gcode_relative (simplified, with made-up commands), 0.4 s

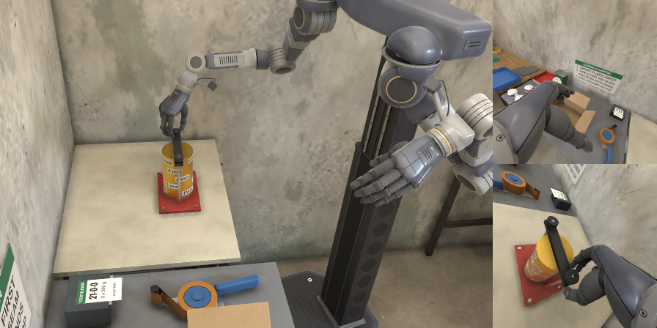R 450 -386 212, -1 -1 -100, 86 51 -1, 40, tips 15 19 124, 24 74 125, 6 74 125, -10 41 65, -21 40 59. L 277 391 553, 50 -50 -71, -78 -62 -11, 96, tips 15 12 123, 21 -106 124, 4 -106 125, -13 -107 122, -28 -104 102. Base. Camera 828 1007 1132, -34 -73 -59, -92 38 7

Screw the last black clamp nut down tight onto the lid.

T1 G91 G1 X1.1 Y0.8 Z-0.7 A0.3 B0.1 C43.3 S39.9
T1 M100 (ring) 0.0 -0.6 1.0
T1 M100 (little) 0.5 -0.4 1.1
T2 G91 G1 X0.7 Y0.0 Z-0.1
